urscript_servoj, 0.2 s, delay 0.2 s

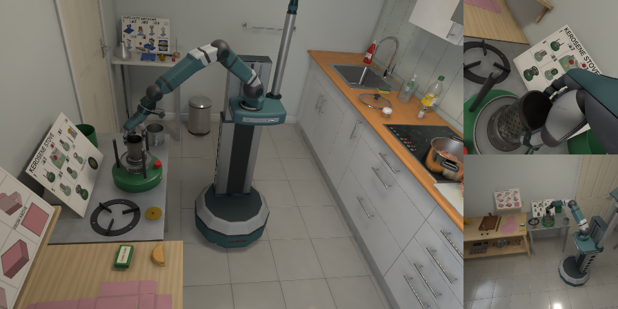R joints 63 40 81 23 0, 384 -603 222, 0 0 -100, 46 -89 0, 43, tips 15 8 124, 15 88 126, 7 45 63. Torso joints 706. Base. Camera 1567 -424 1070, -77 18 -61, 15 98 10
servoj([1.0990, 0.6940, 1.4054, 0.3958, -0.0055])
rq_move(141)
set_thumb([0.015, 0.008, 0.124])
set_index([0.015, 0.088, 0.126])
set_middle([0.007, 0.045, 0.063])
set_torso([0.706])
set_base([0.000, 0.000, 0.0000])

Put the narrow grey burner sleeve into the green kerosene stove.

servoj([1.0991, 0.7206, 1.4228, 0.3514, -0.0054])
rq_move(181)
set_thumb([0.016, 0.025, 0.123])
set_index([0.016, 0.073, 0.125])
set_base([0.000, 0.000, -0.0006])
